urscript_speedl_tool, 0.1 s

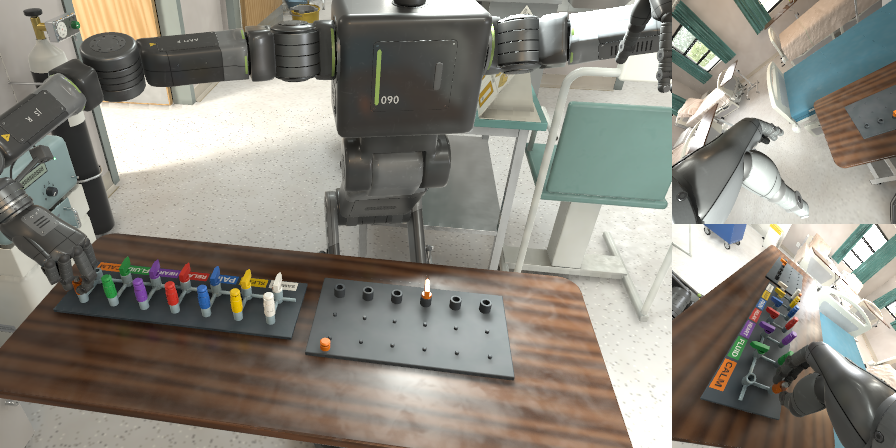R -409 557 637, 1 100 0, 94 -1 -33, 4, tips 5 36 123, 25 53 125, 5 59 126, -10 43 56, -22 42 51. L 439 250 743, 0 100 0, -9 0 100, 96, tips 15 12 123, 21 -106 124, 4 -106 125, -13 -107 122, -28 -104 102. Base. Camera 1476, 0 57 82, 100 0 0

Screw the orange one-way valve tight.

speedl(in_tool([-0.001, 0.004, -0.043, -0.01, 0.01, -0.05]), a=5) # right
rq_move(233) # right
set_thumb([0.000, 0.000, 0.000]) # right
set_index([-0.004, 0.018, 0.005]) # right
set_middle([0.008, 0.025, 0.004]) # right
set_ring([0.000, 0.000, 0.000]) # right
set_little([0.000, 0.000, 0.000]) # right
speedl(in_tool([0.000, 0.000, 0.000, 0.00, 0.00, 0.00]), a=5) # left
rq_move(0) # left
set_thumb([0.000, 0.000, 0.000]) # left
set_index([0.000, 0.000, 0.000]) # left
set_middle([0.000, 0.000, 0.000]) # left
set_ring([0.000, 0.000, 0.000]) # left
set_little([0.000, 0.000, 0.000]) # left
set_base([0.000, 0.000, 0.00])
